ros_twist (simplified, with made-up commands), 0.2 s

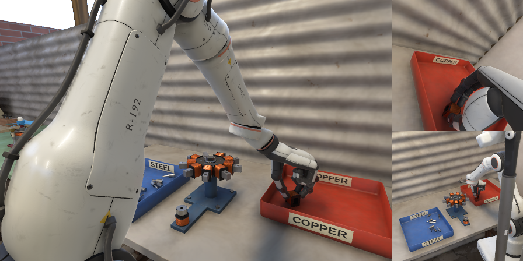R 696 -8 48, 11 -9 -99, 76 -64 14, 25, tips 21 42 176, 34 88 178, 9 89 178, -14 61 79, -31 60 72. Base. Camera 33 -207 414, 71 66 -24, 67 -74 -3

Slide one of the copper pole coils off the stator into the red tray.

twist: {linear: {x: 0.000, y: 0.000, z: 0.000}, angular: {x: 0.00, y: 0.00, z: 0.00}}
gripper: {position: 0.010}
thumb: {thumb_x: 0.006, thumb_y: -0.014, thumb_z: 0.004}
index: {index_x: 0.000, index_y: 0.008, index_z: 0.005}
middle: {middle_x: 0.000, middle_y: 0.000, middle_z: 0.000}
ring: {ring_x: 0.000, ring_y: 0.000, ring_z: 0.000}
little: {little_x: 0.000, little_y: 0.000, little_z: 0.000}
cmd_vel: {linear: {x: 0.000, y: 0.000}, angular: {z: 0.00}}
